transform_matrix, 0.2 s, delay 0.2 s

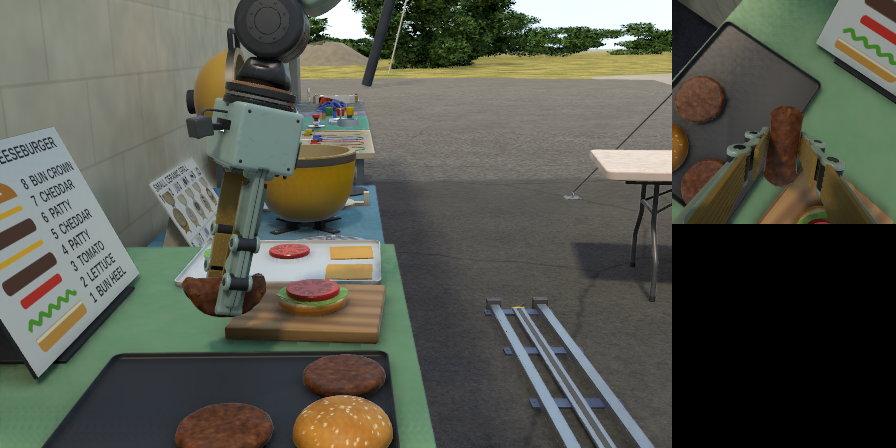R 952 119 102, 22 11 -97, 46 -89 0, 46. Camera 777 962 397, 3 -97 -24, -100 -3 -2
matrix: 0.859 0.463 0.219 0.952 0.450 -0.886 0.111 0.119 0.245 0.003 -0.969 0.102; gripper: 0.046

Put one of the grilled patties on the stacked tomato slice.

matrix: 0.905 0.368 0.214 0.898 0.359 -0.930 0.083 0.040 0.229 0.002 -0.973 0.105
